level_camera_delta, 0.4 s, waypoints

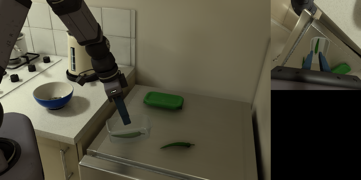R -31 504 719, 28 96 6, -19 -1 98, 26. Camera 598, 0 48 88, 100 0 0

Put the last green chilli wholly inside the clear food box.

R587496475496501517515
